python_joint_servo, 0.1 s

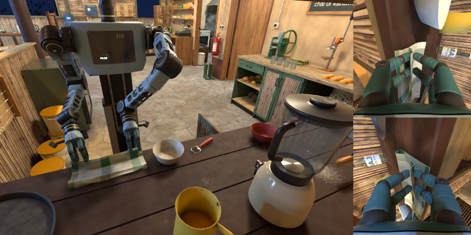R joints -36 -6 4 121 -152 31 -30, 416 -203 886, 84 18 -52, -53 0 -85, 3, tips 19 -10 131, 19 10 131, -19 11 129, -19 -8 130. L joints 79 -4 -141 104 -164 89 144, 418 10 887, 85 0 -53, 53 0 85, 0, tips 19 9 129, 19 -8 130, -19 -7 129, -19 8 131. Torso joints 808. Camera 1038 -49 1400, -80 33 -50, 37 93 2
right.servo_j([-0.630, -0.097, 0.062, 2.107, -2.647, 0.533, -0.529])
right.gripper.move(0.003)
right.move_thumb(0.019, -0.010, 0.131)
right.move_index(0.019, 0.010, 0.131)
right.move_middle(-0.019, 0.011, 0.129)
right.move_ring(-0.019, -0.008, 0.130)
left.servo_j([1.381, -0.075, -2.460, 1.813, -2.860, 1.562, 2.510])
left.gripper.move(0.000)
left.move_thumb(0.019, 0.009, 0.129)
left.move_index(0.019, -0.008, 0.130)
left.move_middle(-0.019, -0.007, 0.129)
left.move_ring(-0.019, 0.008, 0.131)
torso.move(0.808)

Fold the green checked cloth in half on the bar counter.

right.servo_j([-0.656, -0.100, 0.060, 2.136, -2.647, 0.536, -0.529])
right.gripper.move(0.034)
right.move_thumb(0.018, -0.024, 0.131)
right.move_index(0.019, 0.025, 0.131)
right.move_middle(-0.019, 0.024, 0.131)
right.move_ring(-0.019, -0.024, 0.131)
left.servo_j([1.384, -0.075, -2.455, 1.837, -2.857, 1.584, 2.513])
left.gripper.move(0.034)
left.move_thumb(0.019, 0.025, 0.131)
left.move_index(0.019, -0.025, 0.131)
left.move_middle(-0.019, -0.026, 0.131)
left.move_ring(-0.019, 0.026, 0.130)
